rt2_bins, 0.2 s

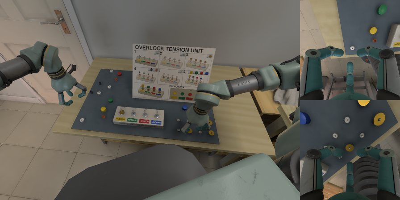R 331 -311 60, 0 0 -100, -98 21 0, 36, tips 0 -26 133, 23 13 133, -23 13 133. L 612 185 140, 0 0 -100, 0 -100 0, 36, tips 0 26 133, 23 -13 133, -22 -13 133. Base. Head -18 51. Camera 98 -25 662, 59 -20 -79, -32 -95 0

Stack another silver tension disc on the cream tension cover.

0 128 128 124 128 128 128 190 128 128 128 128 128 128 128 128 128 128 128 128 128 128 128 190 128 128 128 128 128 128 128 128 128 128 128 128 128 128
